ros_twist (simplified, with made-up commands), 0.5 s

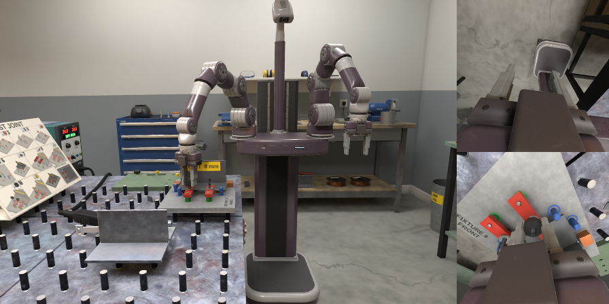R 408 -407 129, 0 0 -100, -41 -91 0, 33. L 329 261 231, -1 0 -100, -3 -100 0, 65. Base. Camera 1570 -211 481, -98 -3 -19, -3 100 -2

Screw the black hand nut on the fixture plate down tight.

right_twist: {linear: {x: 0.000, y: 0.001, z: -0.001}, angular: {x: 0.01, y: -0.01, z: -2.22}}
right_gripper: {position: 0.022}
left_twist: {linear: {x: 0.000, y: 0.000, z: 0.000}, angular: {x: 0.00, y: 0.00, z: 0.00}}
left_gripper: {position: 0.065}
cmd_vel: {linear: {x: 0.000, y: 0.000}, angular: {z: 0.000}}
